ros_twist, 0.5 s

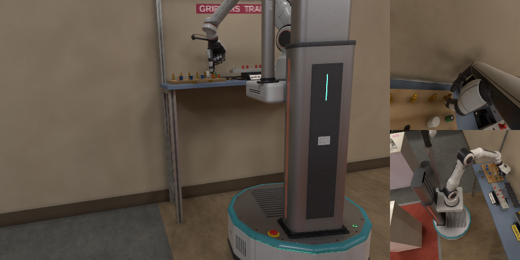R 657 271 921, 4 -2 -100, 93 -36 4, 7, tips 31 44 177, 30 88 178, 8 57 91, -14 53 83, -30 53 78. Base. Camera -1203 552 934, 97 -7 -21, -9 -100 -5

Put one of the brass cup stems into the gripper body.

twist: {linear: {x: 0.000, y: 0.000, z: -0.028}, angular: {x: 0.00, y: 0.00, z: 0.00}}
gripper: {position: 0.008}
thumb: {thumb_x: 0.000, thumb_y: 0.000, thumb_z: 0.000}
index: {index_x: 0.000, index_y: 0.000, index_z: 0.000}
middle: {middle_x: 0.000, middle_y: 0.000, middle_z: 0.000}
ring: {ring_x: 0.000, ring_y: 0.000, ring_z: 0.000}
little: {little_x: 0.000, little_y: 0.000, little_z: 0.000}
cmd_vel: {linear: {x: 0.000, y: 0.000}, angular: {z: 0.000}}
